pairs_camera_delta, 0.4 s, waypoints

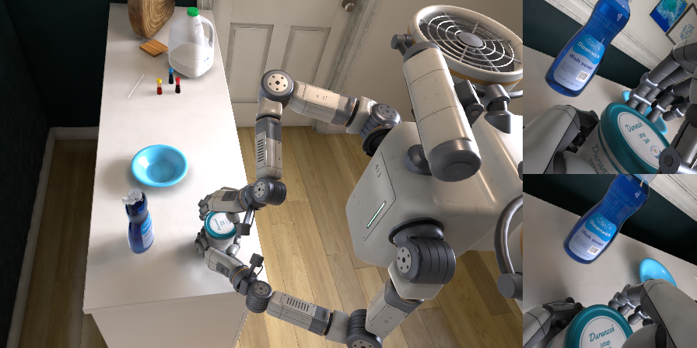R -108 130 1039, -13 60 79, -92 -36 13, 93, tips 15 -10 124, 20 98 125, 4 98 125, -13 93 121, -27 92 108. L -115 165 1088, -4 -58 81, 99 10 12, 75, tips 15 -2 124, 21 -92 125, 4 -92 125, -13 -91 121, -27 -89 109. Camera 1013, 16 -62 -77

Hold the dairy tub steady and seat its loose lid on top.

R: position x=+0 y=+1 z=+2 rotation rx=+0.0 ry=+0.0 rz=-0.1 grip=+3 thumb thumb_x=+0 thumb_y=-6 thumb_z=-3 index index_x=+0 index_y=+11 index_z=-2 middle middle_x=+0 middle_y=+10 middle_z=-1 ring ring_x=+0 ring_y=+15 ring_z=-1 little little_x=+0 little_y=+13 little_z=-7 | L: position x=+0 y=+0 z=+0 grip=-15 thumb thumb_x=+1 thumb_y=-13 thumb_z=+1 index index_x=+0 index_y=+7 index_z=+1 middle middle_x=+0 middle_y=+2 middle_z=+0 ring ring_x=+0 ring_y=+2 ring_z=+0 little little_x=+0 little_y=-1 little_z=+0
